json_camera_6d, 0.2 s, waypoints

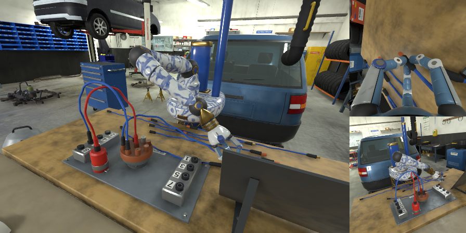R 236 167 612, 57 82 -5, -62 47 62, 9, tips 0 -11 143, 12 6 144, -13 6 145. Base. Camera 432, 3 -92 -39
{"arm": {"position": [0.236, 0.167, 0.612], "rotation": [-0.538, 0.322, -0.779, -0.621, 0.474, 0.624], "gripper": 0.009, "thumb": [0.000, -0.011, 0.143], "index": [0.012, 0.006, 0.144], "middle": [-0.013, 0.006, 0.145]}, "base": [0.000, 0.000, 0.000]}

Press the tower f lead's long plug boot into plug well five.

{"arm": {"position": [0.234, 0.163, 0.610], "rotation": [-0.534, 0.309, -0.787, -0.634, 0.470, 0.614], "gripper": 0.001, "thumb": [0.000, -0.005, 0.140], "index": [-0.001, 0.000, 0.137], "middle": [0.003, -0.001, 0.136]}, "base": [0.000, 0.000, 0.000]}
